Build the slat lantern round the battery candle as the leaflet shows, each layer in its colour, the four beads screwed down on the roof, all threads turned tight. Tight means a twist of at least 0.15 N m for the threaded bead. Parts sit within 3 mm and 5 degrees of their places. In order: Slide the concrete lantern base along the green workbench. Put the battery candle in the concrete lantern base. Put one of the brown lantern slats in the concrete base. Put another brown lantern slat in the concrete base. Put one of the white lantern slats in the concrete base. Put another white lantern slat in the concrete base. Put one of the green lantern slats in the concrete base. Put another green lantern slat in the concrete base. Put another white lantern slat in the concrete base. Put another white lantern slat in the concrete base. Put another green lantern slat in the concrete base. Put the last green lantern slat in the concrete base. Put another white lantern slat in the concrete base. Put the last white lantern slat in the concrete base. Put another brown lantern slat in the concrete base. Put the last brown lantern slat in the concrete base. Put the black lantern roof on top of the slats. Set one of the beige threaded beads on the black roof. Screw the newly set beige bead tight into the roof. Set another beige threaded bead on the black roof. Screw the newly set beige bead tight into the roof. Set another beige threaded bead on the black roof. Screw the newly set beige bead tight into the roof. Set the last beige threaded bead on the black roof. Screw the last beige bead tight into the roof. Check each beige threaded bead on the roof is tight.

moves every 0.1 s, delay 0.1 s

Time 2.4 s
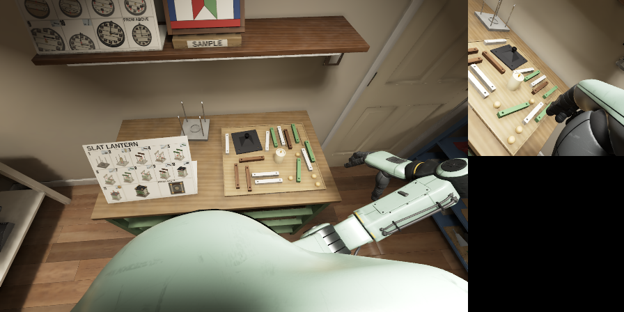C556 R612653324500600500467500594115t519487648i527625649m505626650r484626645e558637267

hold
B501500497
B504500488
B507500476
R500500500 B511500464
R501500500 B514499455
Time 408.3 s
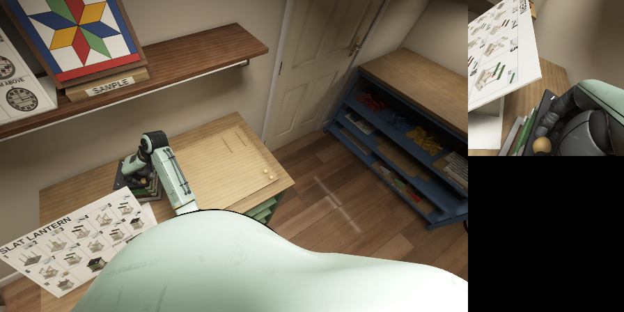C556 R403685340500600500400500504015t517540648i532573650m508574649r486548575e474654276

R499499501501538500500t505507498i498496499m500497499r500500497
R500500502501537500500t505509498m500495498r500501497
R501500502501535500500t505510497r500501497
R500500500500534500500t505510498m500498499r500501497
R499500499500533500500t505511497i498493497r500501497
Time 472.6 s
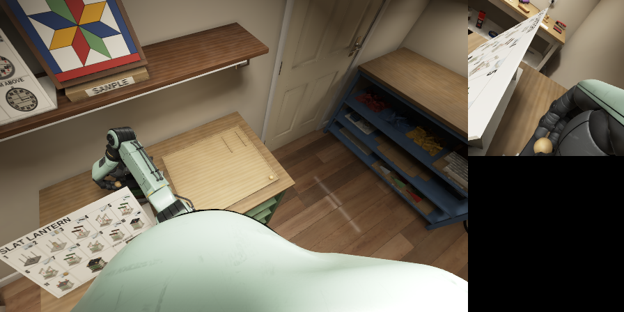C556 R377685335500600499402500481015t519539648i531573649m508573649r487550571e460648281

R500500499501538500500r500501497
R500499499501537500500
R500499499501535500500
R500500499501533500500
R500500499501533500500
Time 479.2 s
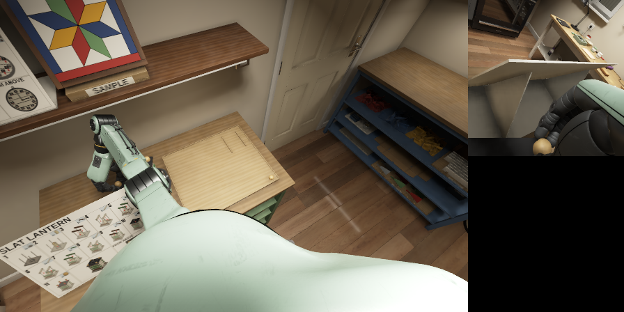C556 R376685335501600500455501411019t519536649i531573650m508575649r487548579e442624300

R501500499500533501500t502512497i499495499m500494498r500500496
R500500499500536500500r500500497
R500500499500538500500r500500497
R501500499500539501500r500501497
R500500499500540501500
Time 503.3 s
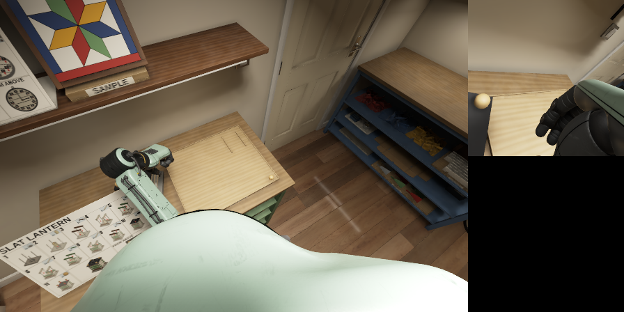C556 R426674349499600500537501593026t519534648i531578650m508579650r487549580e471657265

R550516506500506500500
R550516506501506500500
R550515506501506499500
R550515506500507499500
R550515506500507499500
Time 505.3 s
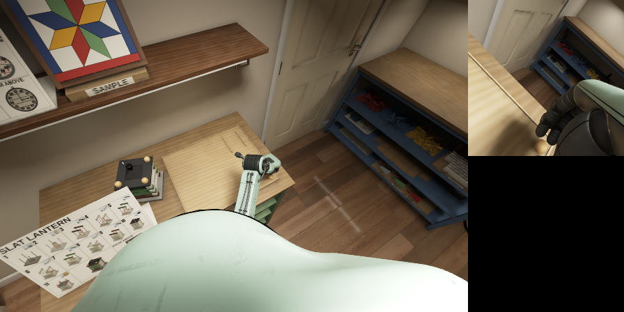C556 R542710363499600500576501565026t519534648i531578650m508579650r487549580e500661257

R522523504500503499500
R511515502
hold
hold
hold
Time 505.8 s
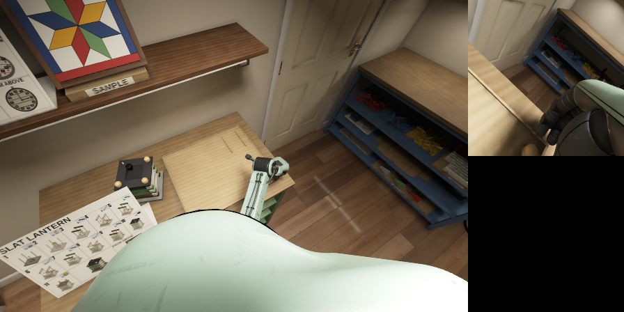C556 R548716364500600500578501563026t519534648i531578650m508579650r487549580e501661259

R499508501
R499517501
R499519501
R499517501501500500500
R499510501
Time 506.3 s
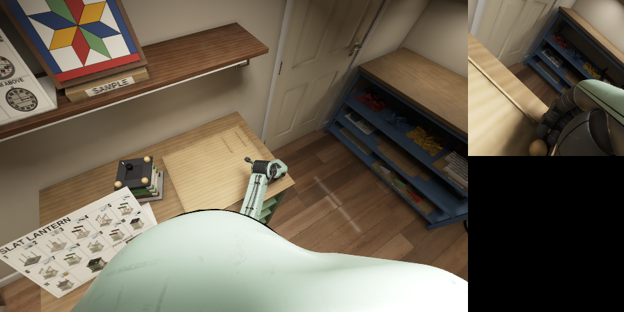C556 R547724364500600500578500563026t519534648i531578650m508579650r487549580e501661259

hold
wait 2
Ri500498500m500498500
Rt501504500i500495500m500495500
Ri500495500m500495500
Ri500495500m500495500
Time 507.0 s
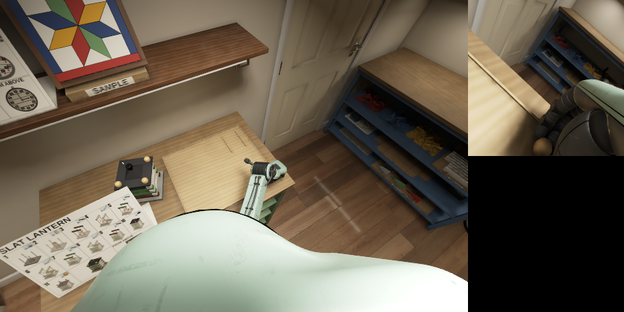C556 R547725364500600500578500563019t519536648i531575650m508575650r487549580e501661259

Rt500498501i500499500m500495500
Rt500502499i500498499m500499499r500500499
Rt500508498i499497499m500499498r500500497
Rt500506498i499498499m500501499r500500496
R500497500m500499500r500500496
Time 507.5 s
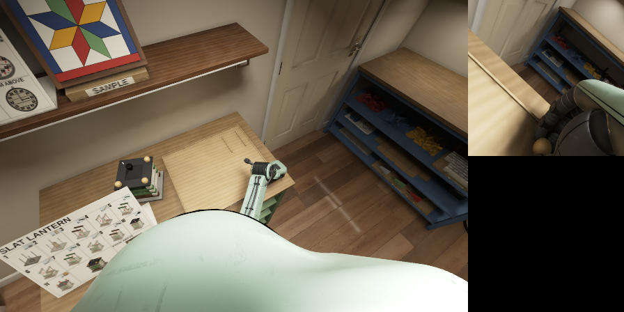C556 R547725364500600500578500563017t519537648i531573650m508573649r487549577e501661259

R498484501i500497499m500498500r500500497
R494469503500498500500r500500497
R485462507500494500500t501505499i500496499r500500497
R476462512500491500500t501506499m500498499r500501497
R467466516499489500500i499496499m500497499r500501497
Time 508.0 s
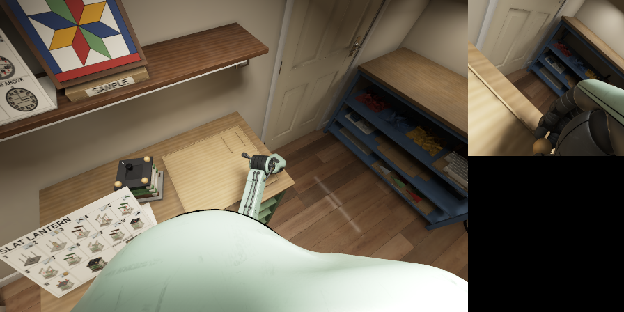C556 R543711367500600501574499568016t519537648i531573650m508573650r487549572e501661259

R461470520499486500500r500501497
R459472521500485500500
R459473521500485501500t500506499r500501498
R459473521500485501500
R459472521500485501500
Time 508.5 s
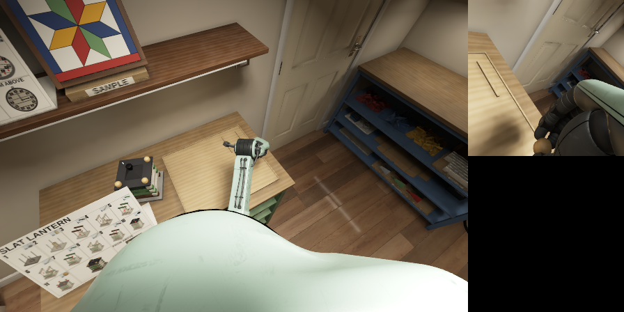C556 R519693378501600501551499586016t520538648i531572650m508572650r486551568e498659267

R458474520500485500500
R457475519499485500500
R455478516499484501500
R452481514500484501500
R451485511500484501500
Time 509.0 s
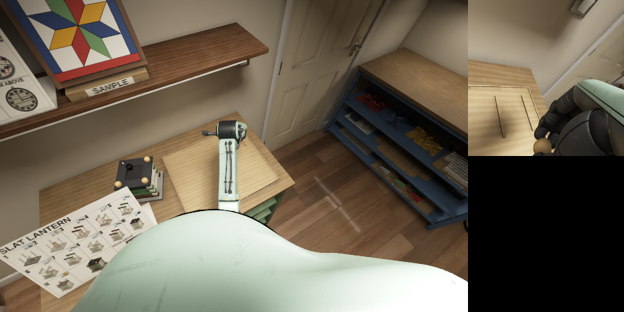C556 R494680388501600500523500597016t520538648i531572650m508572650r486551568e494656278

R449489508500483501500
R448494505500483501500
R447498502500484501500
R447499501500484501500
R447499500500484501500
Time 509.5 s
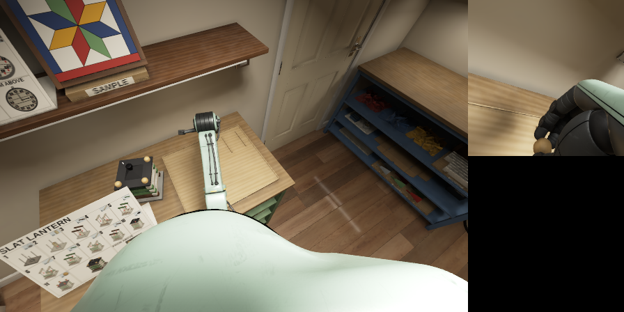C556 R467677390501600500494500600016t520538648i531572650m508572650r486551568e488653282

R448500499500484501500
R447500499500484501500
R447501497500484501500
R448500494500483501500
R449500490501483501500
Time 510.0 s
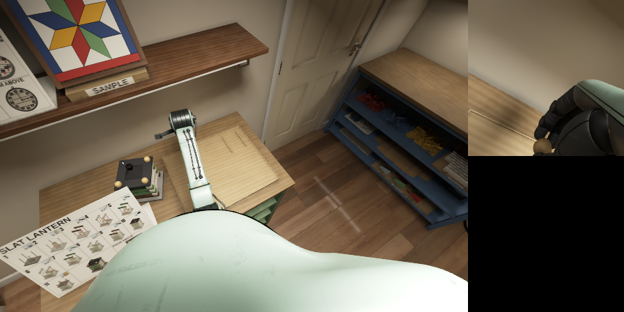C556 R435677389501600500460501592016t520538648i531572650m508572650r486551568e478649287

R449500487501484501500
R450500483500484501500
R451500481500484501500
R452500479500484501500
R452500478500484501500
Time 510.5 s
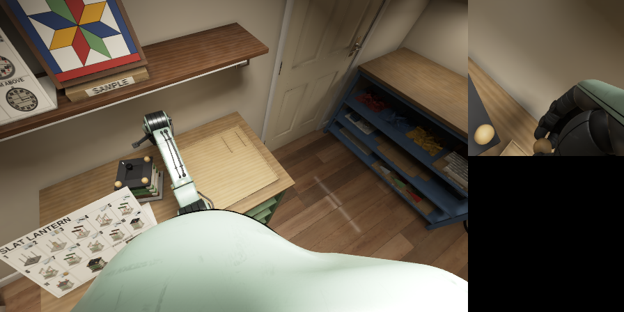C556 R406676379501600501434500575016t520538648i531572650m508572650r486551568e469647288

R452500478499485500500
R452500478499485500500
R452500477500484501500
R454501477500485501500
R462504482500488501500
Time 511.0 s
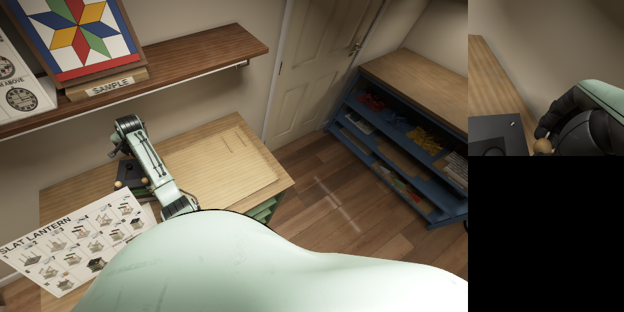C556 R382677367501600500416501554016t520538648i531573650m508572650r486551568e460643289

R472508487500490501500
R486506493
hold
hold
hold
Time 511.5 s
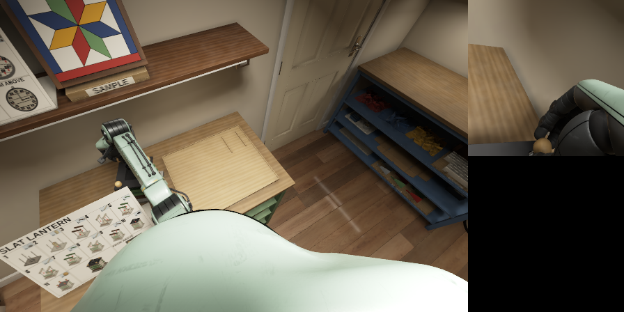C556 R372679363500600500410500544016t520538648i531573650m508572650r486551568e455641289

hold
hold
R499504499
R499508498500499500500
R500507499
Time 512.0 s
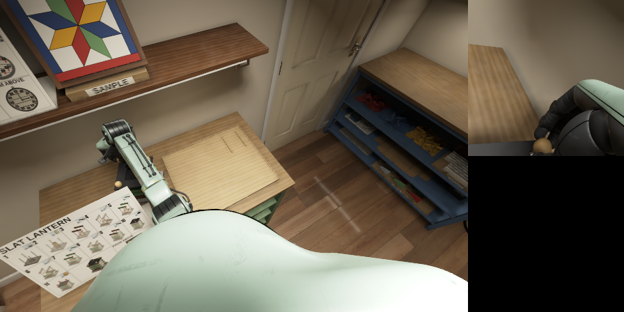C556 R372681362500600500410500543016t520538648i531573650m508572650r486551568e455641289

R500505500
R500504500
R501504500
hold
hold
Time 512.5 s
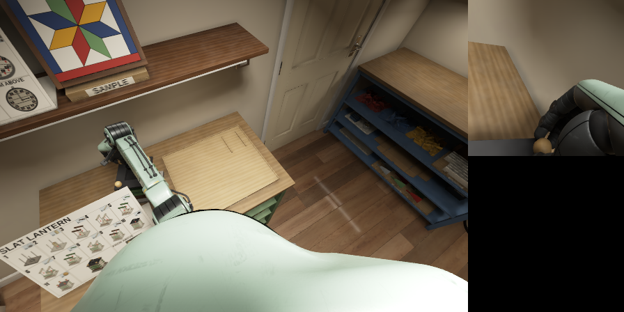C556 R372683362500600500410500543016t520538648i531573650m508572650r486551568e455641289

hold
hold
R499503499t500508498r500501500
R499505499500502500500t500511497i499495499m500496498
R500504500500514500500t500512497m500495498
R500501500500526500500t501513496i499494498
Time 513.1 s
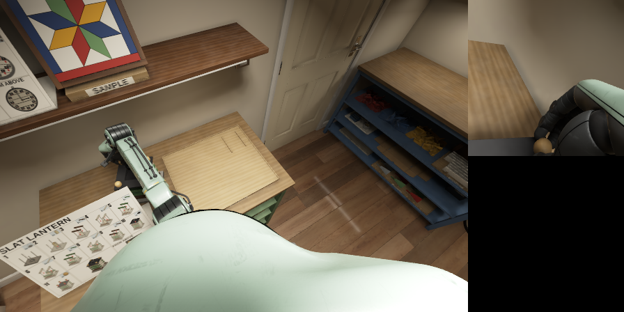C556 R372684362500600500414500551015t519538648i531572650m508572649r486552568e455642287

R500501499500531500500m500495498
R500501500500532500500r500500499
R499501500500532500500t501512497m500494498
R499500500500532499500
R499500500501532499500
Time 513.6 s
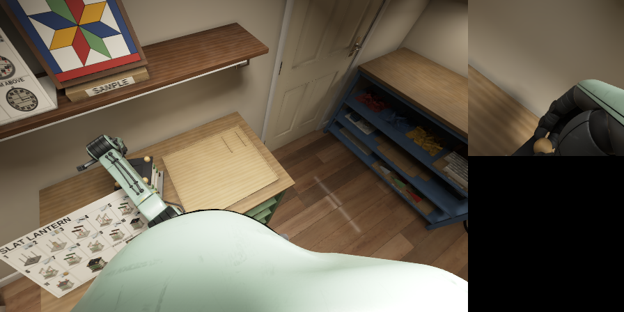C556 R371684362499600499459500591015t519538648i531572650m508572650r486552567e451644280

R500500500501533499500
R500500500500534499500
R499501500500535499500
R500500500500535500500
R500500500500534500500
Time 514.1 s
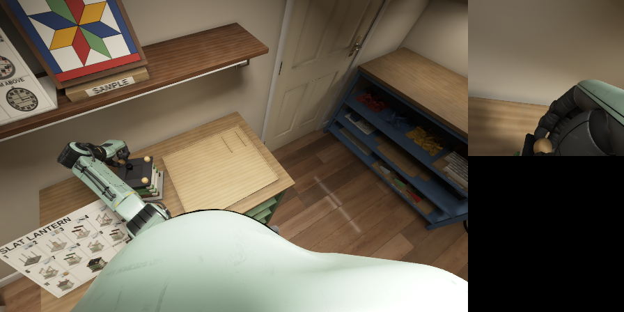C556 R371684362499600500523500597015t519538648i531572650m508572650r486552567e438635281

R499500500500531499500
R499500500500525499500
R500500500499521499500
R500500500499519500500
R500500500500513500500
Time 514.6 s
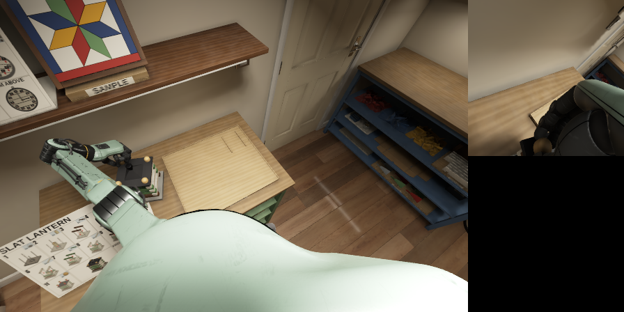C556 R371684362500600500566500575015t519538648i531572650m508572650r486552567e425617288

hold
hold
Rt502511497i499495499
R500500500500498500500t501505499i500498500m500498499
R500500500500496500500t499500500i500500499m500501500
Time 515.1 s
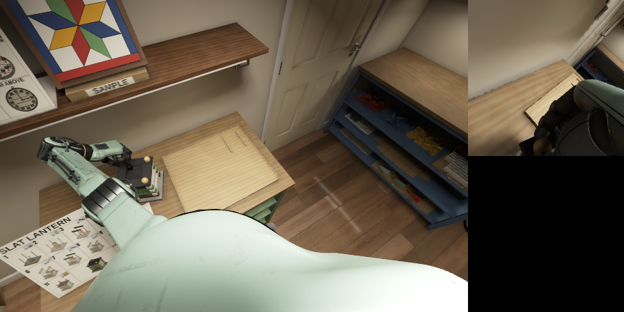C556 R371684362500600500569500572015t519538648i531572650m508572650r486552567e424615289

R500500500500492500500t500499500i500501500
R500500501500486500500m500501500
R500500501500480500500t500499500i500501500m500501500
R500500500500476500500t500498500i500502500m500502500
R501500500500471501500t499497500i500503500m500503500
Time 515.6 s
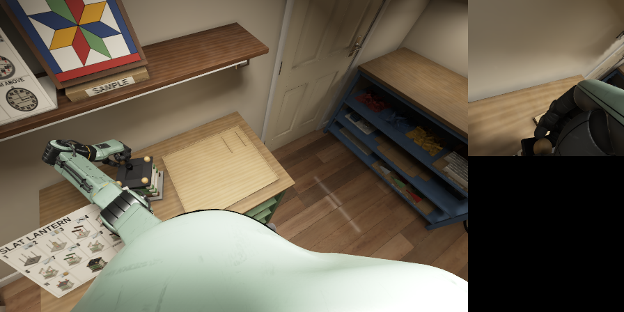C556 R371684362501600500543500590020t519536649i531574650m508575650r486552567e432628284

R501500500500467501500
R501501499500466500500
R501501500500466500500t500501500i500501500m500501500r500498505
R501500500500467501500t501501500r500497508
R501500501500468501500i499501500r500497508
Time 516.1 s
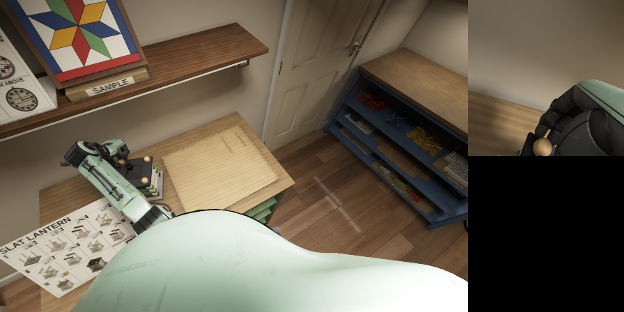C556 R372684362501600500480500598024t519534649i531577650m508578650r487549572e447642280

R500501500500468501500r500499507
R500500500499469501500
R501500501499470501500r500500503
R500500501500470501500
R500501501499470501500r500500501
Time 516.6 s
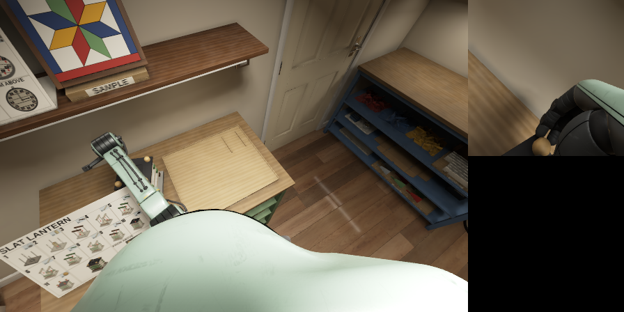C556 R372684362501600501428500569025t519534649i530578650m508578650r487548579e455644283

R500500501499469500500
R500500500499469500500
R500500500499469501500
R501500501499468501500
R500500501498468500500
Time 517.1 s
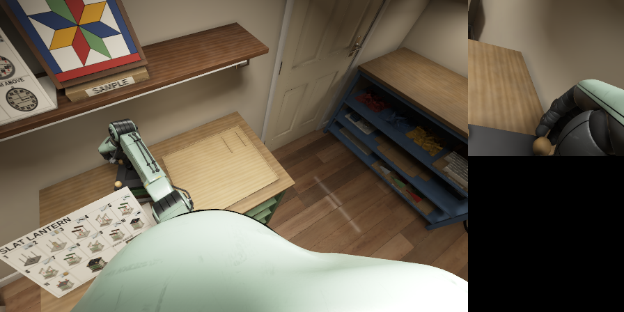C556 R372684363500600501401500515025t519534649i530578650m508578650r487548580e454637294

R500500501498469500500
R500499500499471500500
R500499500499475500500
R500499500499480500500
R500499500500483500500
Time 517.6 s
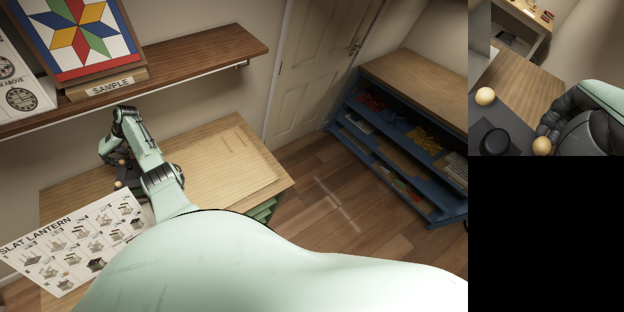C556 R372684363500600500406500467025t519534649i530578650m508578650r487548580e449624306

R500499500500487500500
R500499500499493500500
hold
R501500500
hold
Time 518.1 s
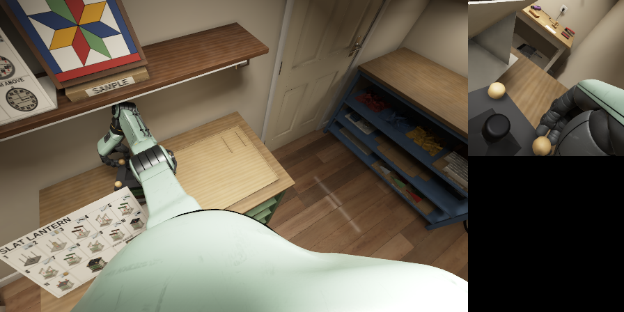C556 R372684363500600500412500452025t519534649i530578650m508578650r487548580e445612313

Rt500503500i500497500m500496500
R500500499500501500500t500505500i500495500m500494500
R500500498500503500500t500505500i500495500m500494500
R500501498500504500500t500502500i500501500m500499499
R500501499500509500500t501505498i500498499m500497498r500500499
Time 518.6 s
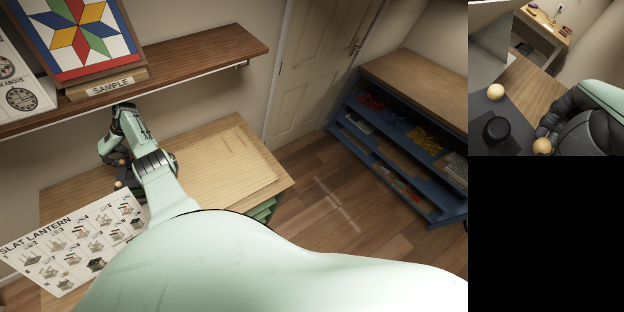C556 R372684362500600500410500456019t519537649i531574650m508574651r487548580e446616311

R500501499500516499500t502510497i500496499m500495498r500500497
R500500499500520500500t502513496i499494498m500493497r500500496
R500500499500523500500r500500496
R500500499500528500500r500500497
R500500499501532500500r500500497
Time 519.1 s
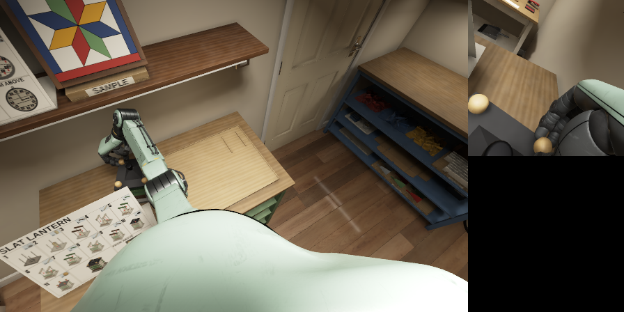C556 R372684362500600499400500496016t519539648i530573649m508574650r487548575e452632299

R500500499501533500500r500501497
R500500499500533500500
R500500499500532500500m499493498r500501497
R500500499501531500500
R500499499501530500500r500501497
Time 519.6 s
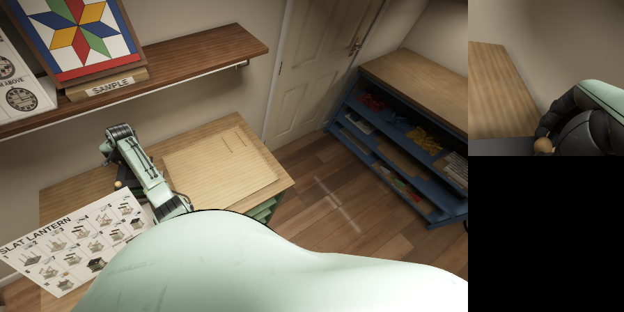C556 R372684362500600499417500555015t519539648i530573649m508574650r487550570e456643286

R499499499501530499500
R499500499500531499500
R499499499500531500500i499494498r500502499
R499499500501531499500
R499500500501531499500
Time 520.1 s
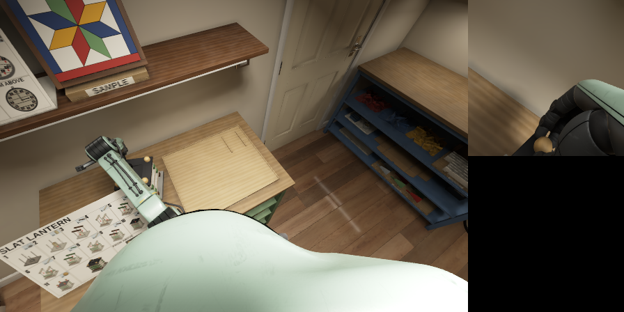C556 R372684362499600500462500593015t519539648i531573649m507573650r486552568e451644279

R499499500500532499500
R499499500500534499500
R499499500500534499500
R500499500500533499500
R500499500500532499500
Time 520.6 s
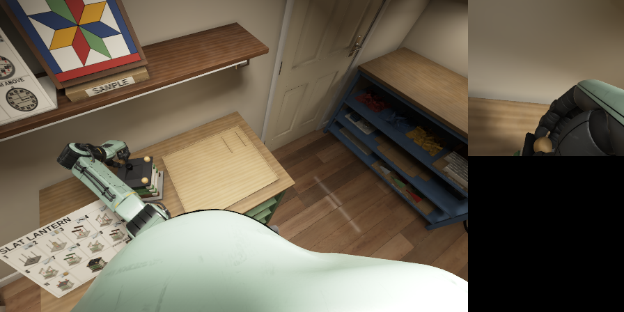C556 R372684362499600500519500598015t519539648i531573649m507573650r486552567e441638280

R500499500500530499500
R500499500500525499500
R500499500499521499500
R500499500499519500500
R500499500500512500500
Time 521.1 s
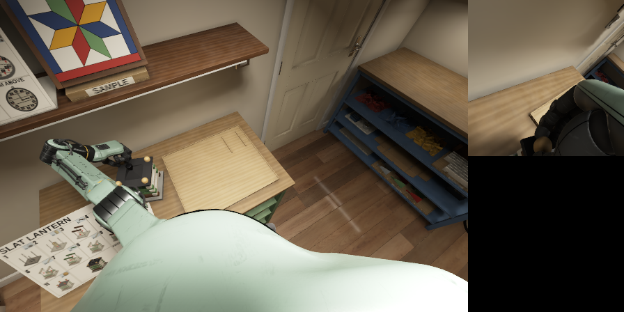C556 R371684362499600500567500575015t519539648i531573649m507573650r486552567e425618288

hold
hold
hold
hold
R501499500t502509498i499495499
R501498500t502507498i499496499m501496498
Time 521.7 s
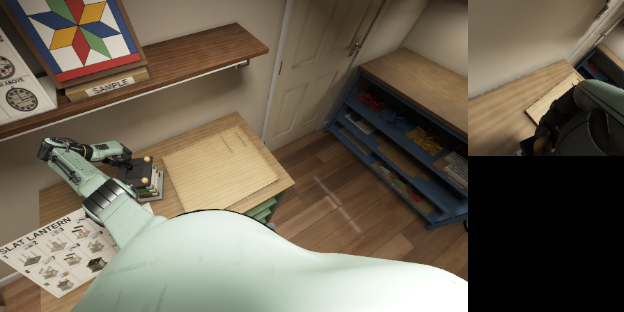C556 R371684362500600500569500572015t519539648i531573649m507573650r486552567e424615289

hold
Rm500496498
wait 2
Rt501505499i500498499m500498499
R501498501500499500500t500501500i500499500m501500500
R501498501500496500500t500499500i500501500m500501500
R500499501500492500500m500501500
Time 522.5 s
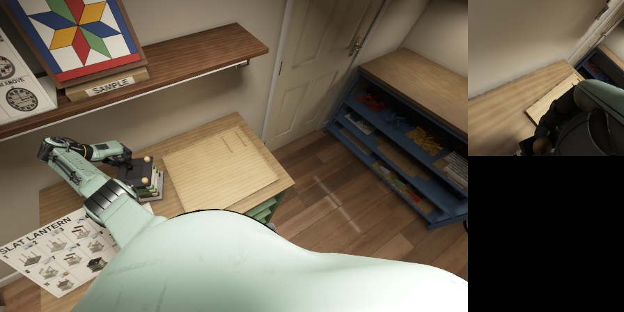C556 R372684362500600500568500573017t520537649i531574650m508574650r486552567e425617288

R500500501500486500500t500500499i500501500m500501500
R501500501500480500500t500499500i500502500m500501500
R501500500500476500500t500499500m500502500
R501500499500471500500t500499500
R501501499500467500500
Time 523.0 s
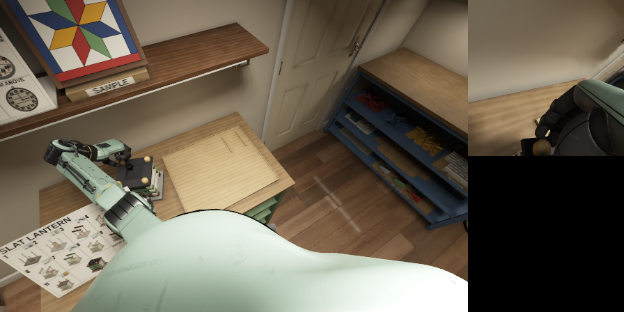C556 R372684362500600500538500593022t520535649i531576649m508576650r486552567e436632283

R501501500500466501500
R501501500500466501500i500501500m500502500r500498505
R501501500500467501500r500497507
R501500500500467501500i500501500r500497508
R500500500500468501500r500499506
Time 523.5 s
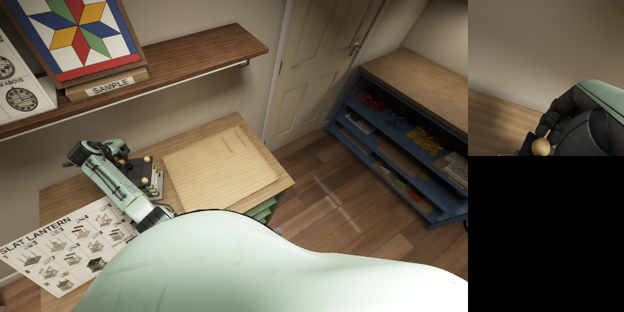C556 R372684362501600500474500597024t520534648i531577649m508578650r487549573e450643280

R500500500500469501500i500501500
R500501500499469501500r500500502
R500501501499470501500r500500502
R500500501499470501500
R500500500499469500500
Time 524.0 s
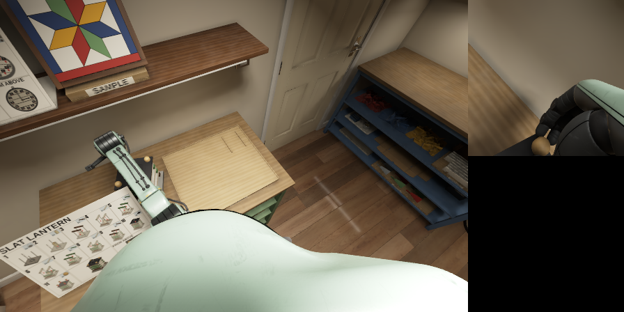C556 R372684363500600501424500565025t520534648i531578649m508579650r487549579e455643285

R500500500499469500500
R500500500499469501500
R500500500499468501500
R499500501499467500500
R500500501499469500500
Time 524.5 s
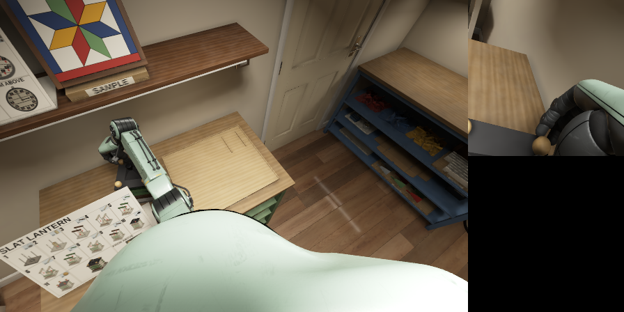C556 R372684363500600501400500509025t520534648i531578650m508579650r487549580e453634298

R500499500498471500500
R500499500499475500500
R500499500499480500500
R500500500499482500500
R500499500500487500500
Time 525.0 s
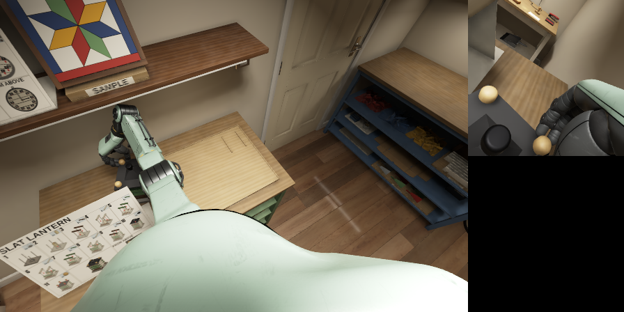C556 R372684363500600500407500464025t520534648i531578650m508579650r487549580e448620308

R500499500500494500500
hold
hold
hold
hold
